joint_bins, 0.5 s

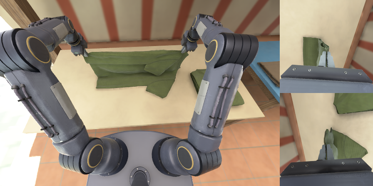R joints -12 44 -29 60 5 57 -108, 668 -283 244, 34 2 -94, -93 -12 -34, 4. L joints -8 33 -27 72 -2 54 -97, 610 344 259, 34 2 -94, 93 12 34, 4. Torso joints 534. Base. Camera 42 1 732, 52 0 -86, 1 -100 0

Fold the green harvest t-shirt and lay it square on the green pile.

125 118 128 157 126 107 126 8 122 120 120 156 131 107 125 12 128 128 128 128
